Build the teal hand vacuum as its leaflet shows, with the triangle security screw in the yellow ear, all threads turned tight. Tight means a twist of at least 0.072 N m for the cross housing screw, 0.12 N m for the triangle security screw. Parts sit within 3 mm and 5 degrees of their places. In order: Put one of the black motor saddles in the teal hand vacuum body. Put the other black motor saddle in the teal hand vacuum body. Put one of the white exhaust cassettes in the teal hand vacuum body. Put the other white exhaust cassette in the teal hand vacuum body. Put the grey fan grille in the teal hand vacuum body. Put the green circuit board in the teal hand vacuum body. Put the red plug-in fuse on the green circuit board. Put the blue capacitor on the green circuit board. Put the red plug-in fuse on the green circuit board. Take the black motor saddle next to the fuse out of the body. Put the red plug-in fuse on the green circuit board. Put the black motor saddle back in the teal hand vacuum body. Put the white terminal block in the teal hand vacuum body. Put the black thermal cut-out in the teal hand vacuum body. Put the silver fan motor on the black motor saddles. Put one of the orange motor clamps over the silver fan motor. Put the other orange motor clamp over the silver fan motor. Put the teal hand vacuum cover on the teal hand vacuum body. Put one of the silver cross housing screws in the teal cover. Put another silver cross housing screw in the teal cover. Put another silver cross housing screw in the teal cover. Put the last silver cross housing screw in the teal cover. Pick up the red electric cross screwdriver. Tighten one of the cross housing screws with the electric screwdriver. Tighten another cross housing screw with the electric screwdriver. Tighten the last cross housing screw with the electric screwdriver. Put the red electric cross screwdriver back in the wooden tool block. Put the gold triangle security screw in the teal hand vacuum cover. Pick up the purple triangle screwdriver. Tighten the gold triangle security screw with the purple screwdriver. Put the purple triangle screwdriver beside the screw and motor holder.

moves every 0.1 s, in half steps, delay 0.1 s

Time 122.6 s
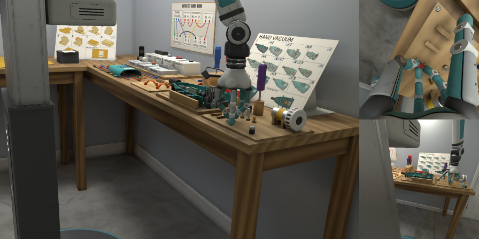C516 R543577535500600500599500516010t500487644i601467639m510516647r495506641l399467639e494426543

Ri498500501m490479486
Ri496501502l505502503
Ri494502503r504500499l506502503
hold
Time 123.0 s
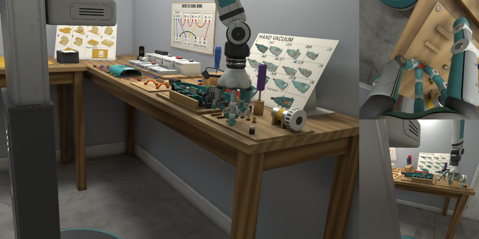C516 R543577535500600500599500516010t500487644i596469642m510515647r495506641l404469642e494426543

Ri495502503m490478485l505501502
Ri495502502l504501502
hold
hold
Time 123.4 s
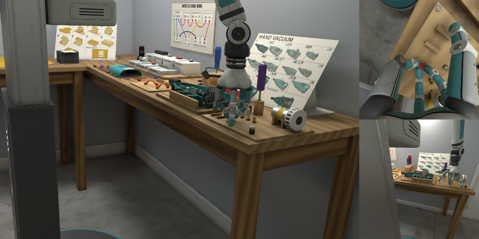C516 R543577535500600500599500516010t500487644i590471645m511515647r496506641l410471645e494426543

Ri512496492r504501499l489496493
Ri515495491l487496492
Ri515495491l487496492
Rt500514492i514495490l488496491
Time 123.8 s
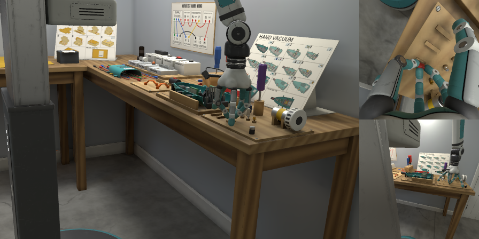C516 R543577535500600500599500516010t500487644i602467637m512515647r496506641l399467638e494426543

Ri510497492m488479485l490497492
Rr503500499l492497493
hold
hold
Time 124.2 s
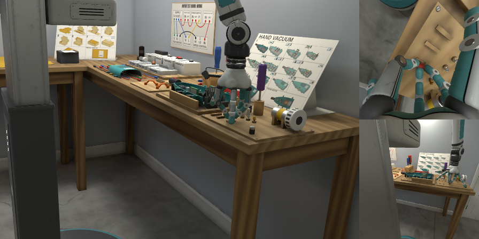C516 R543577535500600500599500516010t500487645i611464630m512515647r496506641l389464630e494426543

hold
Rt500517494
hold
hold
Rt500517490
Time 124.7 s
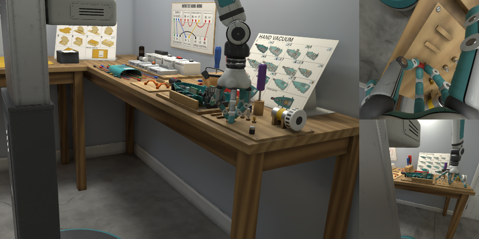C516 R543577534500600500599500516010t500487648i612464629m511514647r497507641l389464630e494426543

hold
Rr502500499
Rt500518490
hold
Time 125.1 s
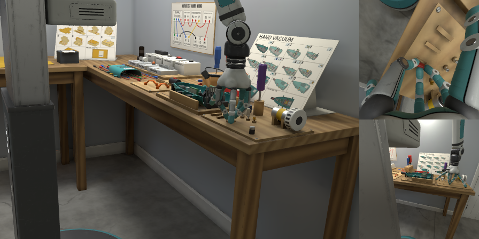C516 R543577534500600500599501516010t500487648i612464629m511515647r497507641l389464630e494426543

hold
R500496500
R498492499
R498490499
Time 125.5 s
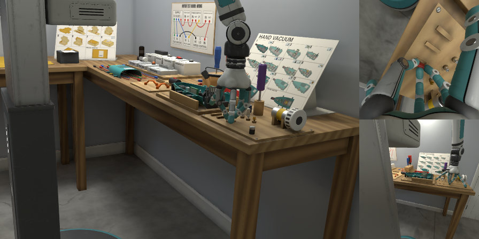C516 R543577534500600500599501516010t500487648i612464629m511515647r497507641l389464630e494425543

R498490499
R497490501
R497492501
R497494501
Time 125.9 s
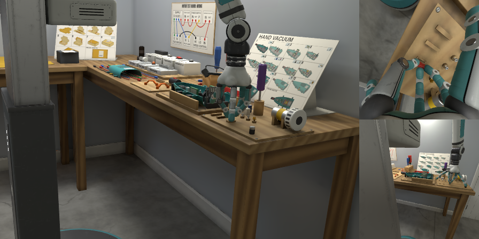C516 R543575534500600500599500516010t500488648i612464629m511515647r497507641l389464630e493424543

hold
hold
hold
Rt500523485
Rt500524483
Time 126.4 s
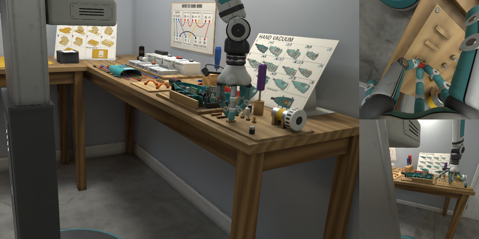C516 R543575534500600500599500516010t500488648i612464629m511515647r497507641l389464630e493424543

hold
Rt500522485m487477484
Rt500520486m486476483r501497498
Rt500519487
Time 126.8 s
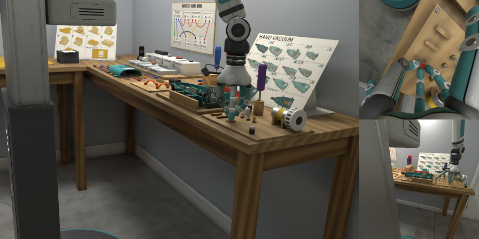C516 R543575534500600500599500516011t500491646i612464629m513517648r498509641l389464630e493424543

hold
hold
hold
R497478501
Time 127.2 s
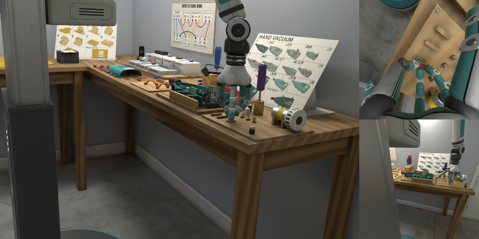C516 R543575534500600500599500516011t500490646i612464629m513517648r497508641l389464630e493424543

R498456503501502498500
R496440518
R490436539
R486438564500502500500
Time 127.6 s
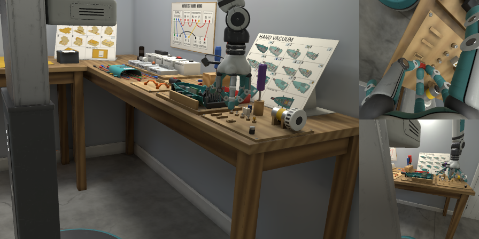C516 R542564538501600500599499515011t500490646i612464629m513517648r497508641l389464630e487415546

R481444587501504498500
R476456603501504498500
R471466611501504498500
R469480615502504497500
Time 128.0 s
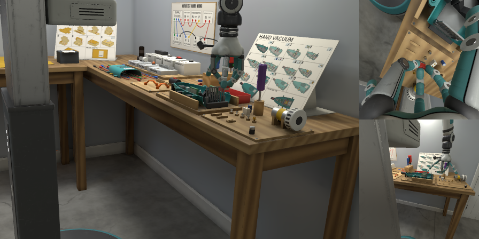C516 R538554560502600500599498512011t500490646i612464629m513517648r497508641l389464630e481406558

R465490614504504498500
R461500612504504498500
R458510610502504497500
R453520603501504498500
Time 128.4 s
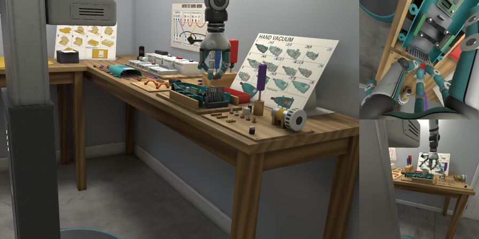C516 R530554585505600501599495509011t500490646i612464629m513517648r497508641l389464630e476404571

R452528593503504499500
R453534577504504498500
R456536560
R461536544
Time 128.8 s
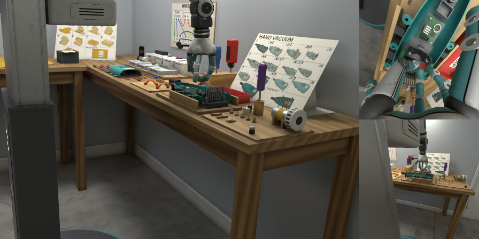C516 R520561603506600502600494506011t500491646i612464629m513517648r497508641l389464630e476407583

R466534533503502499500
R472528523
R478520512
R488510504
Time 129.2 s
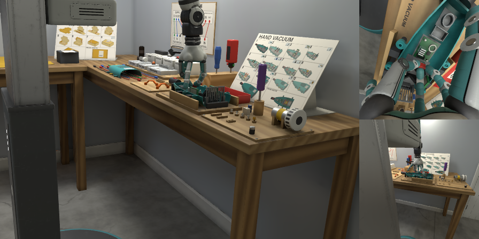C516 R514568609507600502600493505011t500491646i612464629m513517648r497508641l389464630e476411588

hold
hold
hold
hold
R500498496
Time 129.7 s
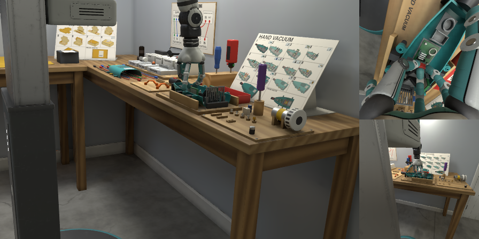C516 R514568609506600503600493505011t500491646i612464629m513517648r497508641l389464630e476411589

hold
R500498496
hold
hold
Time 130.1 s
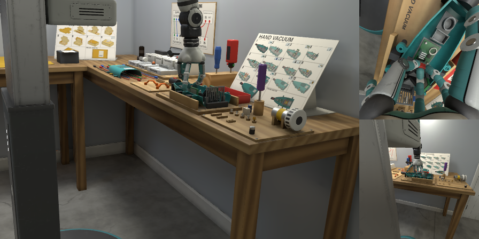C516 R514568609506600503600493505011t500491646i612464629m513517648r497508641l389464630e477411588

hold
R497500498
R495504497501500498500
hold
R499504497
R501504498
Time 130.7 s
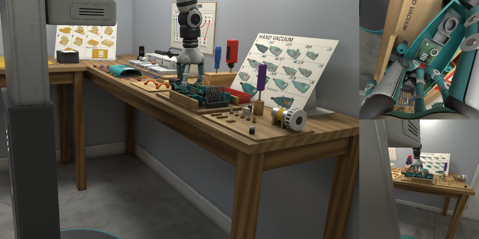C516 R513569608507600503600493505011t500491646i612464629m513517648r497508641l389464630e477411589

R499504497
hold
R497502498m488479486
R497504498
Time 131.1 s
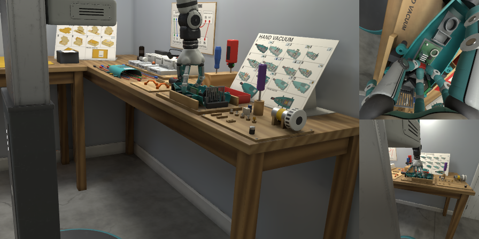C516 R513570608507600503600493505010t500491646i612464629m513517648r497508640l389464630e477412589

hold
R497504498m487478485
Rt500517488
R496504500
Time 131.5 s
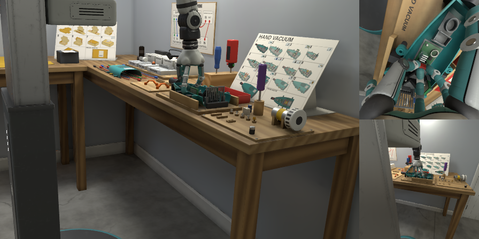C516 R513570609507600503600493505010t500492645i612464629m514518648r497508640l389464630e477412589

R496504500
hold
hold
R498506496
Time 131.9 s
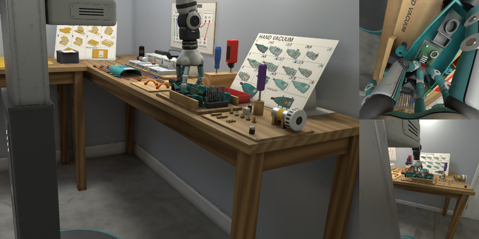C516 R513571609507600503600492505010t500492645i612464629m514519648r497508640l389464630e477412589

R496510495
R496510495
R496512495i498500501
R496514495
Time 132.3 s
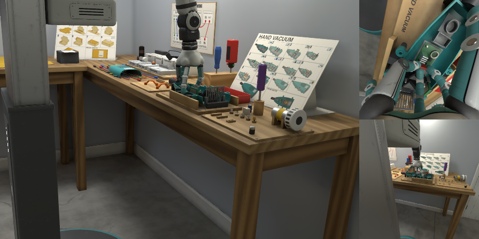C516 R513571609507600504600492505010t500493644i613464629m514519648r497508640l389464630e478413589

R496514495t500515490i496499502
Ri495499503
Rt500515490i495498503m488481489
Ri495498503m490483490
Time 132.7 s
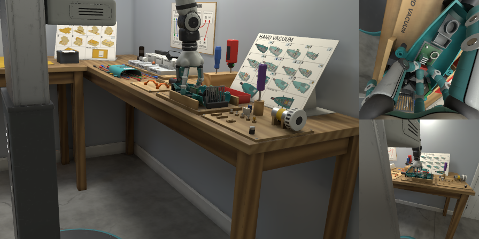C516 R513572609507600505600493505010t500494643i612464629m514519648r497508640l389464630e478413589

hold
hold
hold
hold
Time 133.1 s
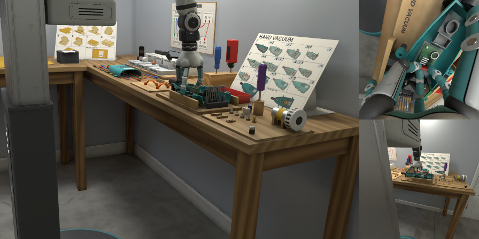C516 R513572609507600505600493504010t500495643i612464629m515520648r497508640l389464630e478413589

hold
hold
R498506496
R499502497
R500498496
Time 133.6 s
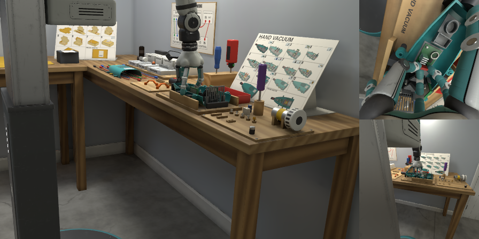C516 R513572609507600505600493504010t500495643i611463629m515521648r497508641l389464630e478413589

R500494496
R499492497i501502500
R499490497i503504499
R499488497i506505497
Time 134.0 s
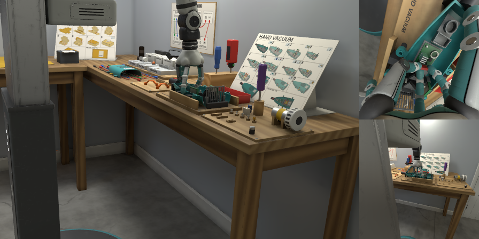C516 R513570609507600504600493505010t500496642i610463630m516521649r497509641l389464630e477412589

R499486497i502502499
R499488497i500499500m487482489
Ri498498501
hold
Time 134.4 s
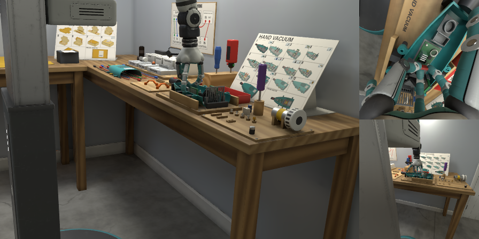C516 R513568609507600503600493505010t500496642i613465629m516521649r497509641l389464630e476410589

R499498497
hold
hold
R501480494
R504460486
